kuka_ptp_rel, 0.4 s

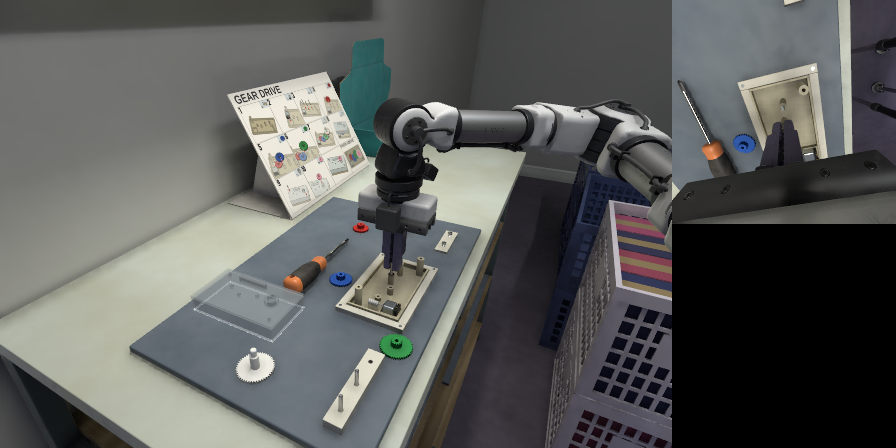R joints 73 94 -81 123 -82 96 -41, 631 -77 57, 0 0 -100, -100 -4 0, 3. Torso joints 551. Camera 422 442 418, 46 -75 -47, -85 -52 0

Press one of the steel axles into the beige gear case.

PTP_REL {A1 0.01, A2 -0.72, A3 -1.38, A4 0.20, A5 -1.31, A6 -0.74, A7 -0.01}
GRIP(0.0)
